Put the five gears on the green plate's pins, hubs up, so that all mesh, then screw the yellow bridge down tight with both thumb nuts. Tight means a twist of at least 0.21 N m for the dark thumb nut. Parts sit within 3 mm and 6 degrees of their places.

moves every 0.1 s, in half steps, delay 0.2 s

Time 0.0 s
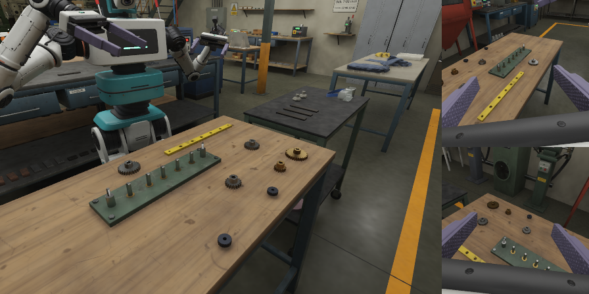C528 R439518437590540482480503402128e335548425 L483534544481528406402486515128e455573633

hold
B505500495
B518500483
B533499469
R503504492 B545498458
L502502494 B550498453
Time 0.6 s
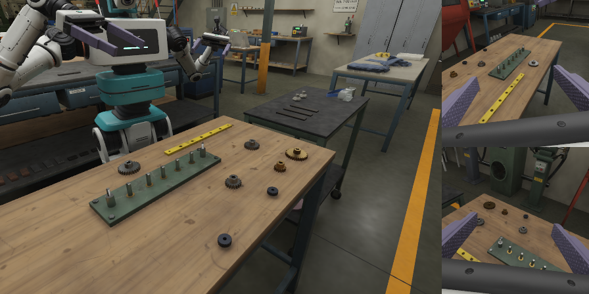C528 R438518430589540478474503403128e334548422 L488534534477527407403486520128e464573624

L499500497 B548498455
B538499464
B523499477
B508500491
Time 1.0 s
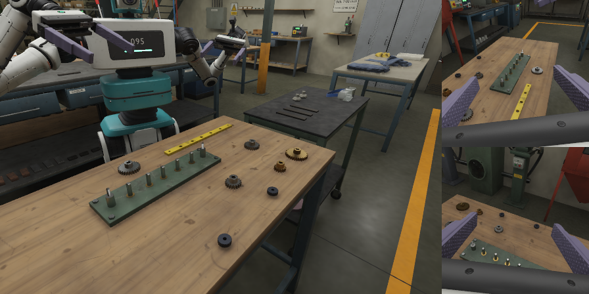C528 R435519406585540466462503408128e331548414 L498534503464528411407486533128e487573597

R499496506 L498498508
R500498504
hold
hold
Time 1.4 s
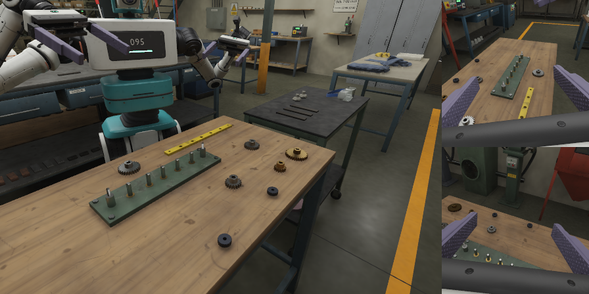C528 R434518405585540465461503408128e330548413 L499534501463527411407486535128e489573594

hold
hold
R516514499501500503460 L515512487504494497460
R532530498502500505460 L533524474506486496460
R546542498503502508460 L546534465511480496460
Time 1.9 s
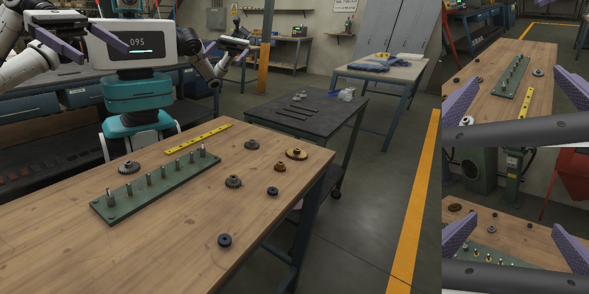C528 R434519405584540465460503408128e331548413 L499535501464528411407486534128e489573594

R555552498504502511460 L554540458514476494500
R563558498504502511460 L564548451517470493500
R571566497505502512462 L571552446517468493500
R573568496505502513500 L572552444519466494460
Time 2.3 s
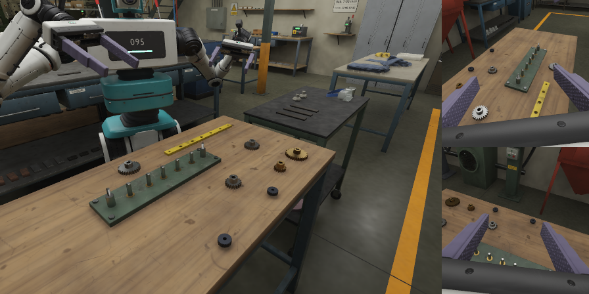C528 R445529404581547465459502409072e342551410 L510543492479537410402488518127e492570595

R573568496505502513500 L573554447518466495460e547450510
R572568498505502512500 L572552449517466497467e557446501
R572568498505502512500 L572552449519466498500
R573570496505502512500 L572552449521466499500
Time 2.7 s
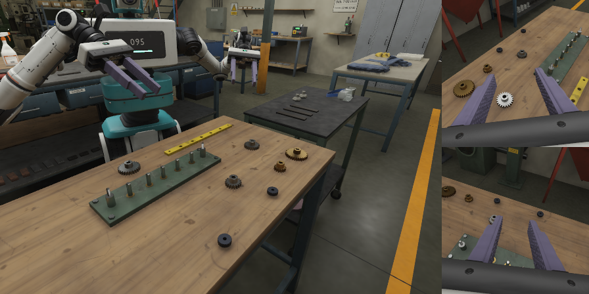C528 R462544403575556466458502409044e358555409 L526555479502550414401491492047e504560597

R573568496505502513500 L572552449520466501500
R572568498505502513500 L572552449517466502500
R572568498505502512500 L569552449517466502500
R571566497505502512500 L568552453518468504500
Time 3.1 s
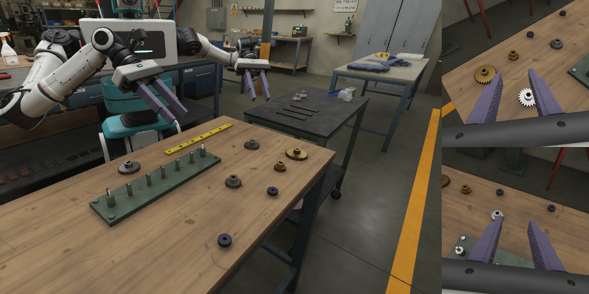C528 R478560403568565467456501410044e373557411 L542567468522563426406494466044e523544588

R571564497505502512500 L568550453518468504500
R571564497505502512500 L569548456517468506500e551354378
R567562495506502510500 L564548456516468508500e532388371
R560556496505502509500 L554544458514472507500
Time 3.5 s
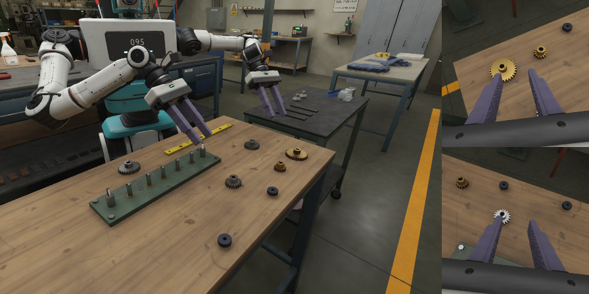C528 R494575402561573469455500411044e388557416 L557578457536573442417497444044e538513566

R550546498504502506500 L547536463511476505500
R538534499503500504500 L535526470508482506500e499470420
R527524500503500504500 L523520480506486505500e495472437
R515514501 L514510489e495482464
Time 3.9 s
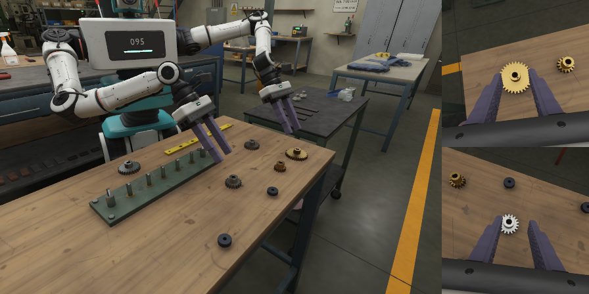C528 R507587401555578471453500412044e399555421 L568587448542580458430500429044e540501543

hold
R500500500
hold
hold
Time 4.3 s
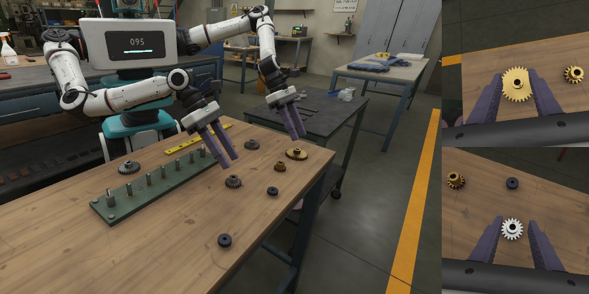C528 R510589402554579472453500412044e401555422 L571589446543582462433500426044e539499539

R503506499500496500500
R506512496500490500500
R509518495500484500500
R511522496500480500500
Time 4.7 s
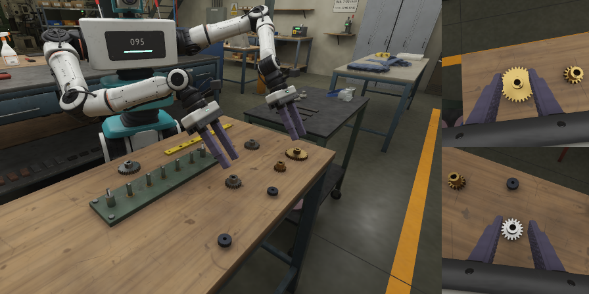C528 R510590401555579473456500410044e400555422 L571589446543582462433500426044e539499539

R511526496500478500500
R510526498500478500500
R507522499500480500500
R504520500500484500500
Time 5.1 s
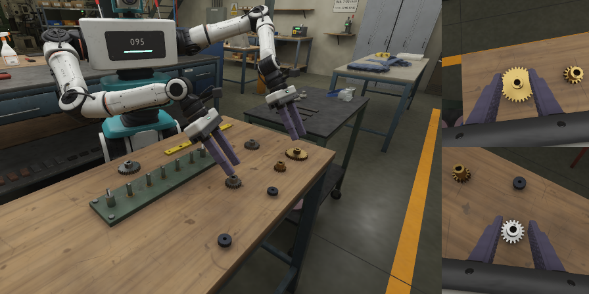C528 R512595400558579482470500405044e400556422 L571589446543582462433500426044e539499539

R504518502500486500500
R502516501500488500500
R502514501
R500516500
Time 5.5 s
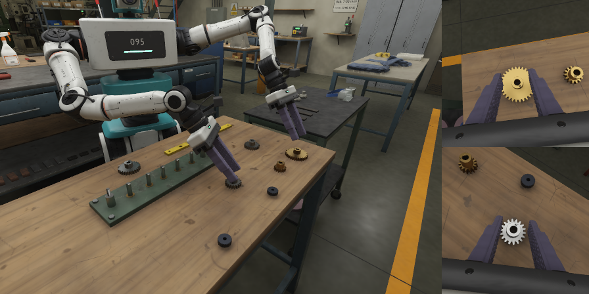C528 R514600401560579489482500402044e400556422 L571589446543582462433500426044e539499539

R499510502
hold
hold
R500500500500500500460
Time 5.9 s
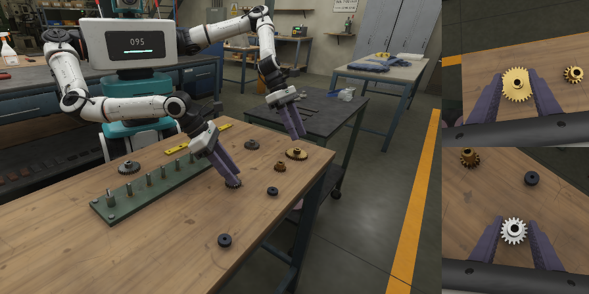C528 R513602401560579490484500401044e400557423 L571589446543582462433500426044e539499539

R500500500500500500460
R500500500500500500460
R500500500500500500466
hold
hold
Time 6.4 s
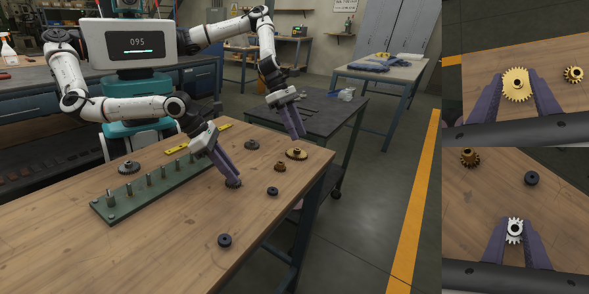C528 R513602401560579490484500401023e400557422 L571589446543582462433500426044e539499539

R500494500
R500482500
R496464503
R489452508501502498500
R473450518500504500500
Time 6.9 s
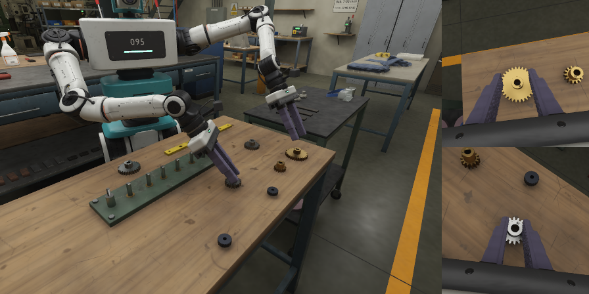C528 R513600401560580490483500401024e399556422 L571589446543582462433500426044e539499539

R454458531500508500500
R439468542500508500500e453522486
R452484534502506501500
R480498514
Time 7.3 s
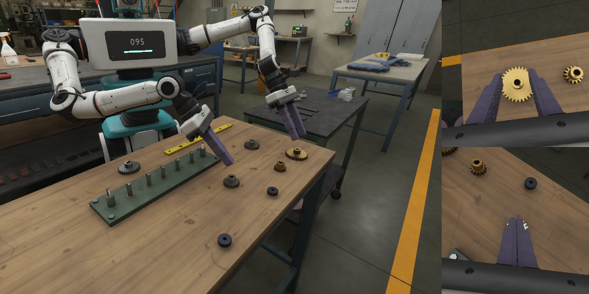C528 R506589406560579487479500402000e391557418 L571589446543582462433500426044e539499539

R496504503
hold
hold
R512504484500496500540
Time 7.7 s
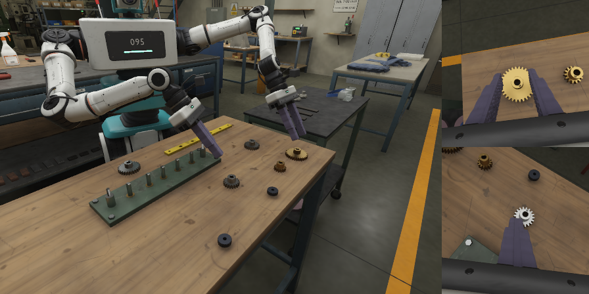C528 R501588409560579486477500403000e390558418 L571589446543582462433500426044e539499539

R527508469500492500540
R527508467500490500540
R522506473500492500540
R512502484500496500521
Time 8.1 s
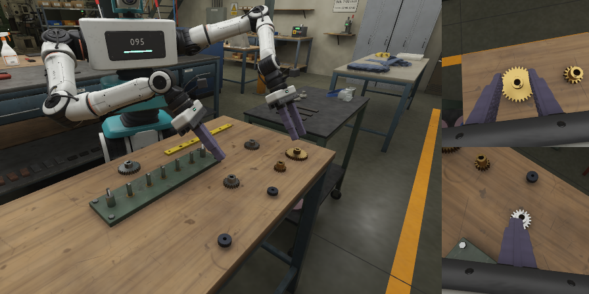C528 R505589405560579489481500402012e393556418 L571589446543582462433500426044e539499539

R504500495
hold
hold
hold
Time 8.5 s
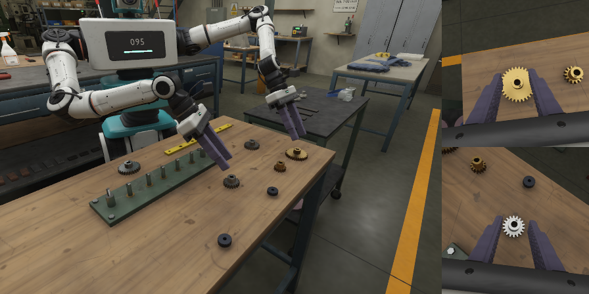C528 R507590402560579491484500401044e394555418 L571589446543582462433500426044e539499539

hold
R508512497
R517524497
R521534499
R519536498
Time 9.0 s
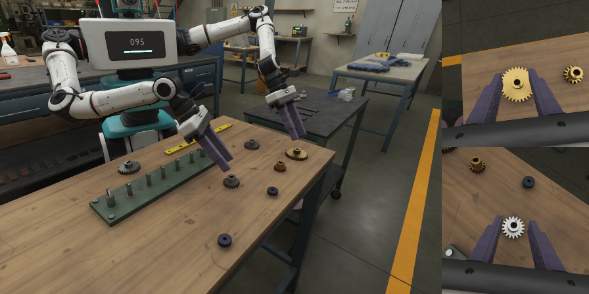C528 R510593402560579491484501401044e396555419 L571589446543582462433500426044e539499539

R513534497
R507530499498500499500
R503524499
R500518500
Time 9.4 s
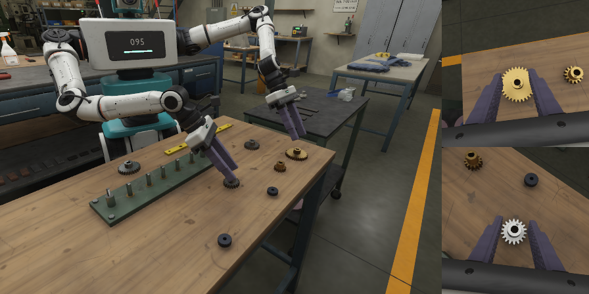C528 R512600401560579490484500401044e398557421 L571589446543582462433500426044e539499539

hold
R500502500
hold
hold
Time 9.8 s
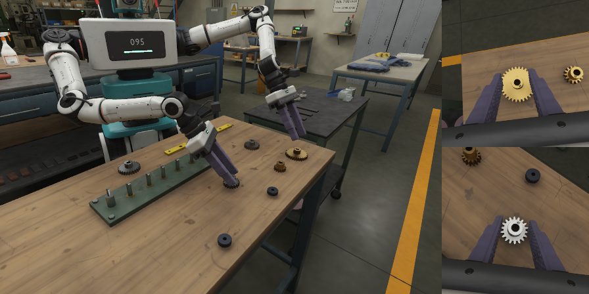C528 R512602401560579490484500401044e398558422 L571589446543582462433500426044e539499539

R500500500500500500460
R500500500500500500460
R500500500500500500460
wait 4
R500500500500500500470
hold
hold
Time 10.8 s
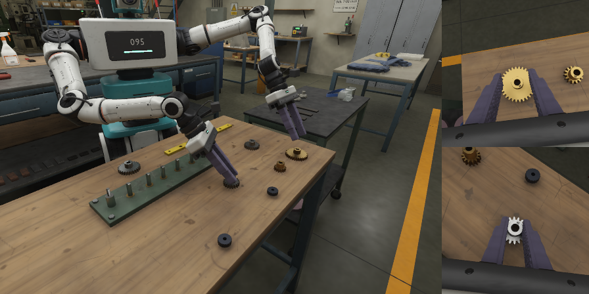C528 R512602401560579490484500401024e398558422 L571589446543582462433500426044e539499539

R500490500
R500474500
R493456505500502500500
R477444515500504500500
R459444529500506500500
R438458545500510500500
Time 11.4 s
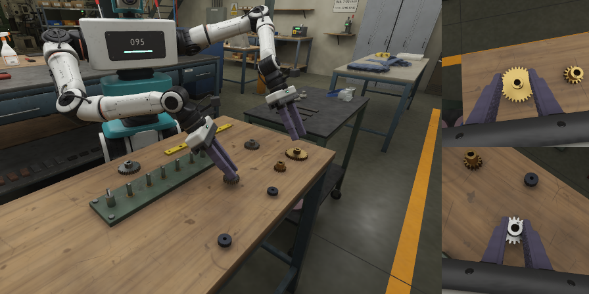C528 R511596402560579489483500402024e396556420 L571589446543582462433500426044e539499539

R423472556500512500500e444528488
R418482558502510501500e445532495
R424486554502510501500e453524497
R433490550502508501500
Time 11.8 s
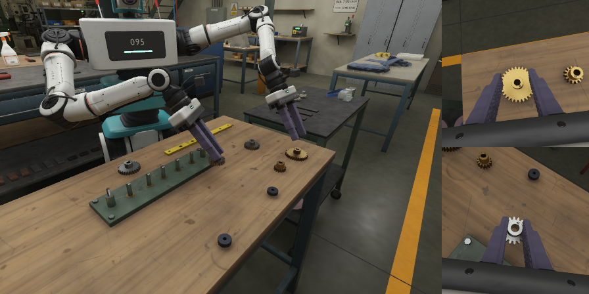C528 R496587412559579484475499403024e384561417 L571589446543582462433500426044e539499539

R447494541502506501500
R459496529502506501500
R473498518
hold
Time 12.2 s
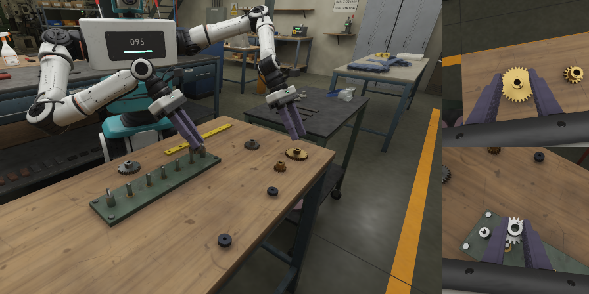C528 R483585422558579481469500405024e377564416 L571589446543582462433500426044e539499539

hold
hold
hold
R498510504 L504514497500496500500
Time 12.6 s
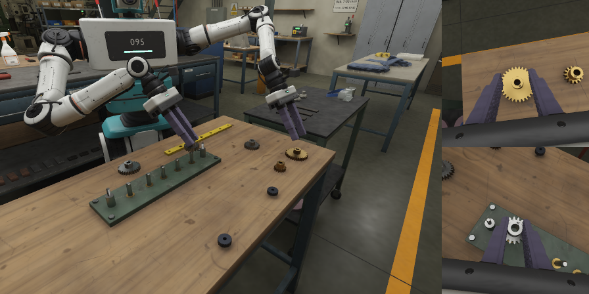C528 R480585424558579481468500405024e377564416 L571589446543582462433500426044e539499539

R495518506 L507528495500490500500e498498468
R496514505500498500500 L507536495500488500500e494492457
R497506501 L504538495500488500500
R500508500 L504534497500488500500
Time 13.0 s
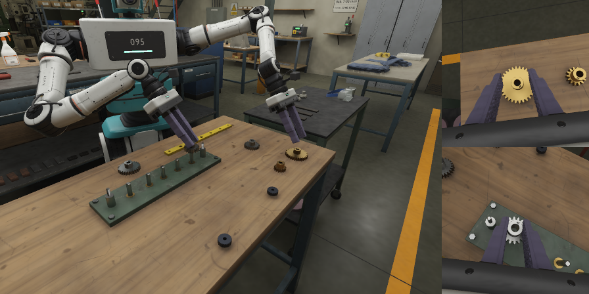C528 R480588425558579481469500405024e375565417 L572593445544582464437500423044e539499533

R500514500 L503530499500490500500
R500518500 L502522501
R499522502 L500516500
R500522500 L500510500
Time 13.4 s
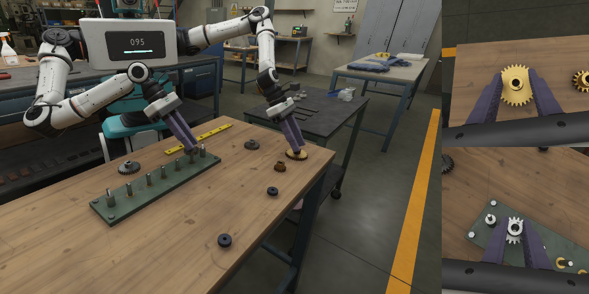C528 R480590425558579482469500405024e374567418 L572601445547582468443500418044e539501527

R500518500
R500516500
R500516500
R500514500
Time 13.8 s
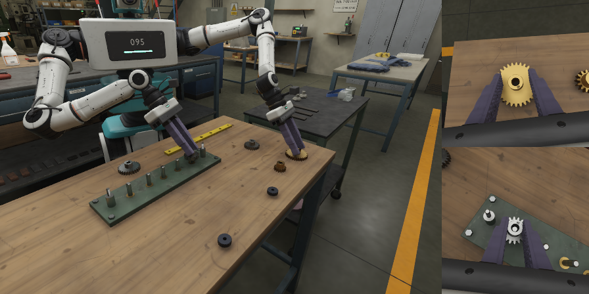C528 R480595424558579482469500405024e373568419 L572602445547582467443500418044e539502527

R500512500
R500510500
R500508500
hold
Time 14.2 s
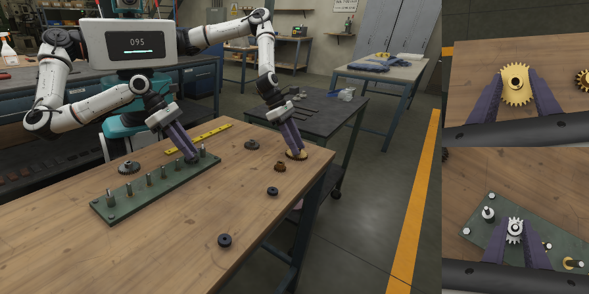C528 R480598424558579482469500405024e372570419 L572603445547582467443500418044e539502527

hold
R500504500500500500521 L500500500500500500460
L500500500500500500460
L500500500500500500460
hold
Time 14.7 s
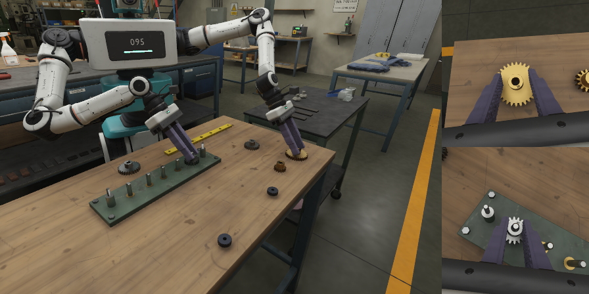C528 R480598424558579481469500405024e372570420 L572602445547582467443500418044e539502527

hold
hold
hold
hold
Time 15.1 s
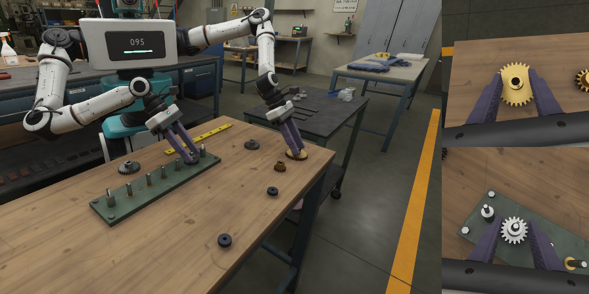C528 R480599424558579482469500405045e372570420 L572602445547582467443500418044e539502527

L500500500500500500476
hold
R500496500 L500498500
R500482500 L500484500
R496466498 L500466500
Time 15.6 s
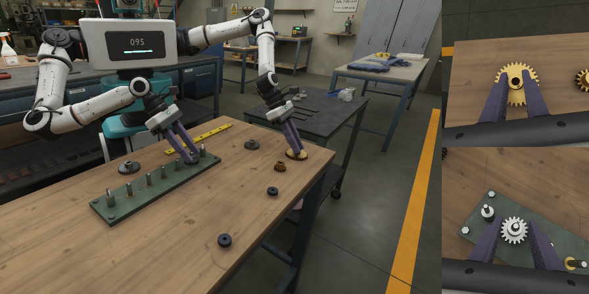C528 R480599424558579482469500405045e372570420 L572602445547582467443500418023e539502527

R483454489499508502500 L499444497
R464448478499516502500 L493428496
R441458462501522503500 L483414494498506499500
R421474448503526504500 L471408490498512499500
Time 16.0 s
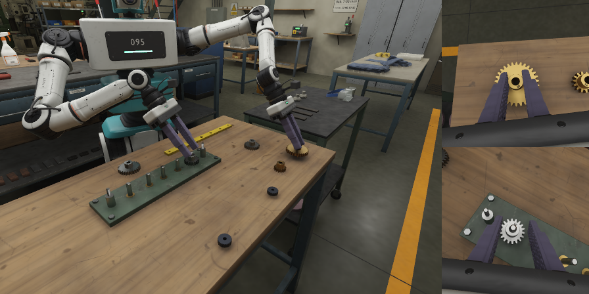C528 R477591423557580479466500406045e372566417 L572594445547582468443500418023e538497531

R410486442503528504500 L459408484500514500500
R407492441501530503500 L447414481501516498500
R407496441501530503500 L444422479501516498500
R407498441502530505500 L444432479500514500500
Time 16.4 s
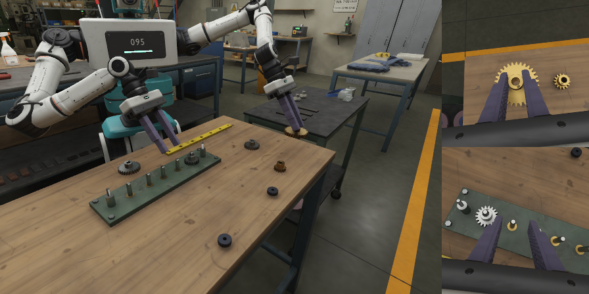C528 R457585410549581468445500417045e358564415 L563573442543582463435500424023e535489537

R407496441502532505500 L451444482498512499500
R405496440503532504500 L463458489498508499500
R404496442503530504500 L479474492500504500500
R406496443503530504500 L493490496500502500500
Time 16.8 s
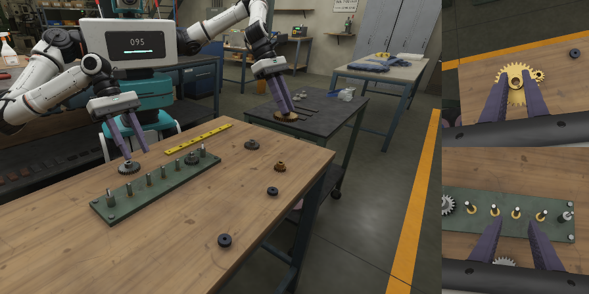C528 R438584398540582460429500430045e343561415 L553562439540582459429500430023e532483538

R407496443503530504500 L500498500
R411494445501528503500
R421496452502524501500
R433498460502522501500
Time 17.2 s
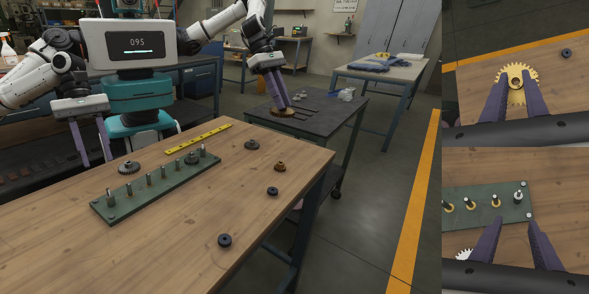C528 R417583385528584454415500448045e328556418 L552560438539582459428500431023e532483538

R448498470501518503500
R463498480501512503500
R481498489
R493500496500502500500
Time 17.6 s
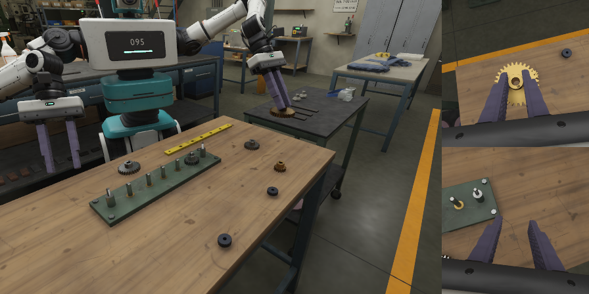C528 R404583377520585451408500462045e320552421 L552560438539582459428500431023e532483538

R500500500
hold
hold
L500496504
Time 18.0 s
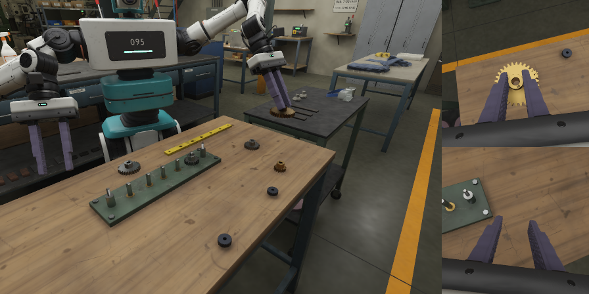C528 R402583376520585451407500463045e320552421 L552560438539582459428500431023e532483538

L504496511
L510494521
L515492529e509518536
L516492539
